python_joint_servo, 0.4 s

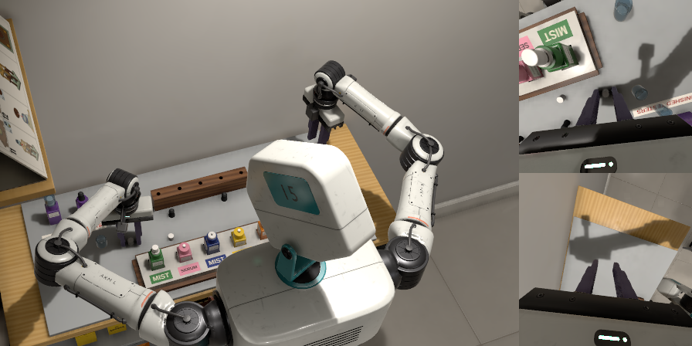R joints 87 39 -77 70 -96 100 111, 569 -289 159, 0 0 -100, -99 -16 0, 36. L joints 93 46 -110 91 -88 72 -146, 497 265 27, 0 0 -100, 17 98 0, 30. Torso joints 352. Base. Camera -544 404 1728, 54 -26 -80, -35 -94 7
right.servo_j([1.521, 0.682, -1.344, 1.225, -1.676, 1.740, 1.943])
right.gripper.move(0.036)
left.servo_j([1.617, 0.799, -1.925, 1.585, -1.541, 1.248, -2.541])
left.gripper.move(0.030)
torso.move(0.352)
base.move(0.000, 0.000, 0.000)

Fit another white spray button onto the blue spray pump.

left.gripper.move(0.008)
